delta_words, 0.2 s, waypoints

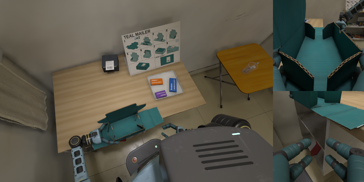R 176 939 149, -93 34 16, 17 0 98, 26, tips 19 -21 131, 19 22 131, -19 21 131, -19 -21 131. L -150 868 141, 91 21 35, 35 0 -94, 112, tips 19 76 126, 19 -71 129, -19 -67 129, -19 72 127. Base. Camera 1701, -1 90 43, 100 1 0

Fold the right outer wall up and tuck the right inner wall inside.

R left 11 up 13 away 29 ccw 1 tipright 1 close 1t500500500i500500500m500500500r500500500 L down 1 tipaway 0t500497501i500512504m500530506r500466508 B500500500
